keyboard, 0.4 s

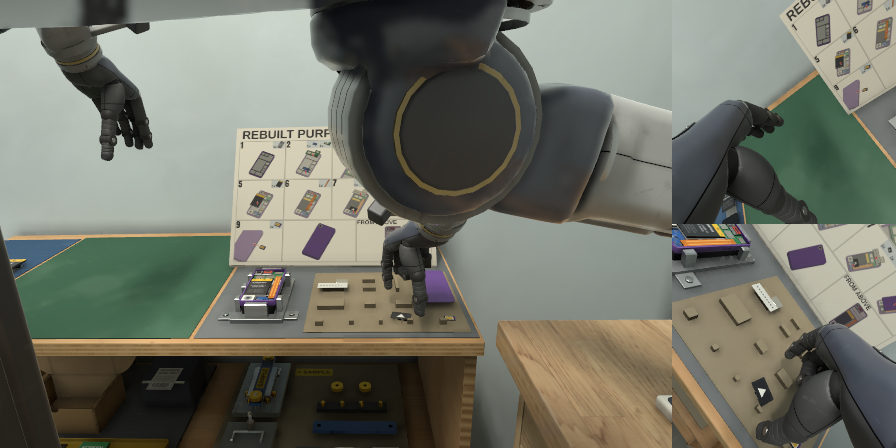R 95 323 627, 0 100 0, -37 0 93, 53, tips 15 1 124, 15 96 126, 6 43 75, -10 40 66, -22 39 60. L -328 91 699, 0 100 0, -5 0 -100, 96, tips 15 12 123, 21 -106 124, 4 -106 125, -13 -107 122, -28 -104 102. Base. Camera 362, -1 31 95, 100 3 0

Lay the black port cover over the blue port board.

R> a1 f5 q14 x26 thumb 1 14 -16 index 1 -19 -18
